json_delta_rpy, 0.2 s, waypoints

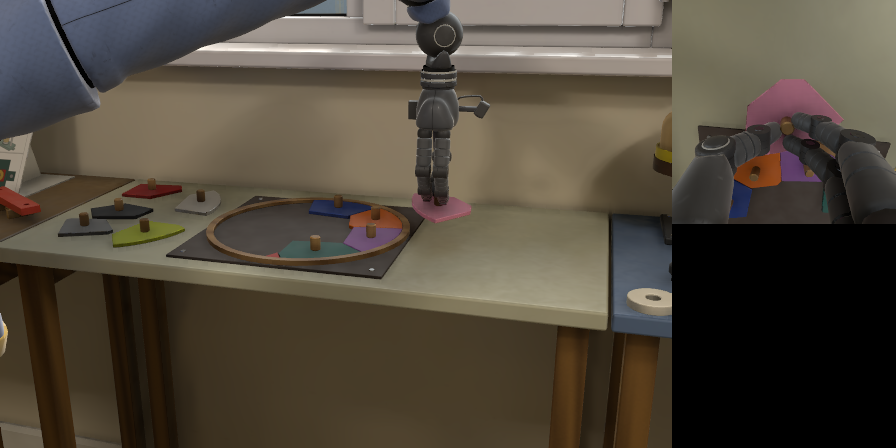R 890 -289 86, 1 0 -100, -91 -42 -1, 5, tips 0 -14 177, 15 18 179, -15 9 178. Base. Camera -231 -1037 455, 72 63 -31, 65 -76 -2

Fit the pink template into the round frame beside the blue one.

{"arm": {"position": {"x": -9.9, "y": 55.0, "z": 0.9}, "rotation": {"roll": 0.0, "pitch": 0.1, "yaw": -12.5}, "grip": 0.00, "thumb": {"thumb_x": 0.0, "thumb_y": 3.7, "thumb_z": -1.3}, "index": {"index_x": 0.0, "index_y": -5.0, "index_z": -0.7}, "middle": {"middle_x": 0.0, "middle_y": -1.0, "middle_z": 0.8}}}
